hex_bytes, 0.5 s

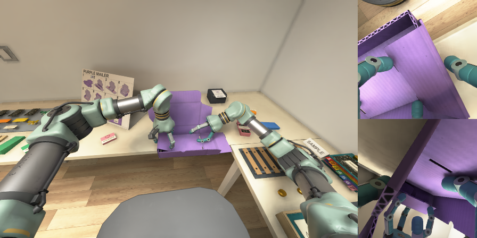R 85 469 437, -82 57 -6, 7 0 -100, 73, tips 0 -45 147, 38 23 147, -38 22 146. L -63 459 380, 3 100 -1, -100 3 -9, 80, tips 0 48 147, 39 -22 147, -44 -26 147. Base. Head -7 40. Camera 515, 0 65 76, 100 0 0

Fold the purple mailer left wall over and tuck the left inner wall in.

79F7E57AB8017F18135B18008008008008008008008008008018027F680080080079D8007DE7FF800800800862835802800800800800800
